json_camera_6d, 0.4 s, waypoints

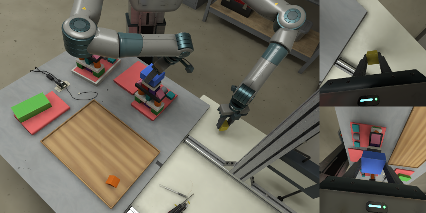R -28 -144 1010, -42 28 86, -62 61 -50, 77. L 322 95 1132, -10 56 82, 98 -8 18, 38. Base. Camera 1015, 11 -56 -82
{"right": {"position": [-0.028, -0.144, 1.010], "rotation": [0.664, 0.744, 0.078, -0.621, 0.607, -0.497], "gripper": 0.077}, "left": {"position": [0.322, 0.095, 1.132], "rotation": [-0.161, -0.823, 0.545, 0.981, -0.075, 0.177], "gripper": 0.038}, "base": [0.000, 0.000, 0.000]}

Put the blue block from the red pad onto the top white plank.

{"right": {"position": [-0.032, -0.132, 1.029], "rotation": [0.669, 0.739, 0.083, -0.614, 0.611, -0.499], "gripper": 0.067}, "left": {"position": [0.321, 0.095, 1.132], "rotation": [-0.161, -0.823, 0.545, 0.981, -0.076, 0.176], "gripper": 0.000}, "base": [0.000, 0.000, 0.000]}
